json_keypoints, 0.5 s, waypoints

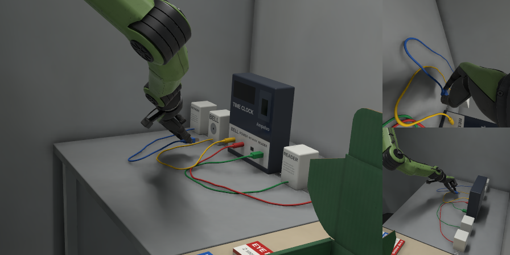R 363 -501 57, 25 -59 -76, 90 44 -5, 6, tips 13 31 124, 16 59 126, 7 45 64, -10 42 57. Base. Camera -959 -455 484, 96 -4 -29, -3 -100 4
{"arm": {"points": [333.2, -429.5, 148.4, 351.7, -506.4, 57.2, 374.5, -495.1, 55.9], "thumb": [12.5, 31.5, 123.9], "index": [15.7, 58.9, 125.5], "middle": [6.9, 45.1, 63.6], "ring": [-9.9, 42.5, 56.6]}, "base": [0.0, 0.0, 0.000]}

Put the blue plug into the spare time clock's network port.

{"arm": {"points": [300.9, -529.3, 167.2, 310.6, -603.4, 72.8, 328.7, -595.2, 70.4], "thumb": [13.6, 39.3, 122.0], "index": [17.0, 50.5, 122.6], "ring": [-9.9, 41.7, 56.7]}}
